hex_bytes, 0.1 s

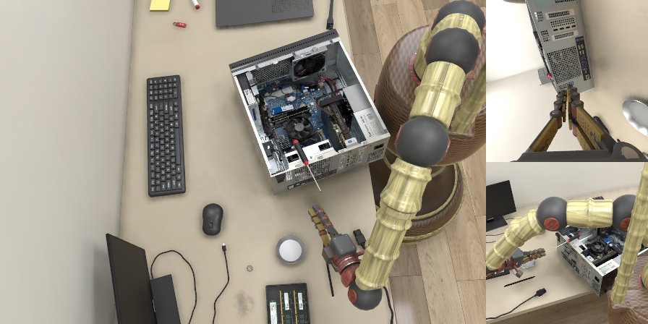R 52 1380 462, -36 29 88, -11 93 -35, 0. Camera 1541, -11 90 41, 99 12 0

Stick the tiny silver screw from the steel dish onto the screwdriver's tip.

82A7CC80A88D7DE880FFF
